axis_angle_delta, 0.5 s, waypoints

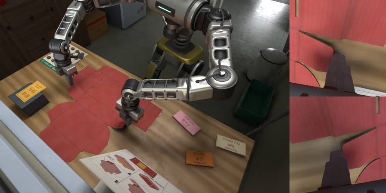R 575 -200 45, 13 6 -99, -20 98 4, 0. L 497 188 44, 15 -1 -99, -20 98 -4, 0. Base. Camera 687 496 699, -41 -45 -79, -74 67 1

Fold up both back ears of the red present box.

right position: 0.0 -0.6 -2.7; rotation: 0.99 0.17 0.00 5.8
left position: -0.1 0.5 -2.7; rotation: -0.99 -0.16 0.01 5.9
base: 0.0 0.0 0.0
